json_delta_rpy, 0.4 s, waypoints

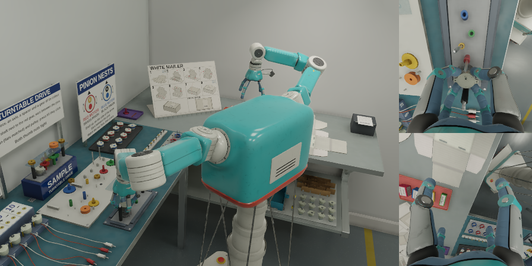R 340 -374 243, 1 1 -100, 0 100 1, 126, tips 0 -73 123, 72 0 123, 0 72 123, -72 0 123. L 235 466 46, 12 -2 -99, -30 -95 -2, 27, tips 0 21 122, 19 0 122, 0 -19 122, -21 0 122. Base. Camera -705 1066 925, 62 -64 -46, -70 -71 5

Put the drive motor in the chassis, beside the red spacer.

{"right": {"position": {"x": -0.1, "y": 0.0, "z": 0.0}, "rotation": {"roll": -0.8, "pitch": 0.5, "yaw": 0.1}}, "left": {"position": {"x": 0.6, "y": 0.8, "z": -16.9}, "rotation": {"roll": 0.1, "pitch": 1.2, "yaw": 0.0}, "grip": 0.09, "thumb": {"thumb_x": 0.0, "thumb_y": -9.8, "thumb_z": -4.5}, "index": {"index_x": -14.2, "index_y": 2.0, "index_z": -6.2}, "middle": {"middle_x": -2.0, "middle_y": 13.0, "middle_z": -6.0}, "ring": {"ring_x": 16.8, "ring_y": 2.0, "ring_z": -7.8}}}
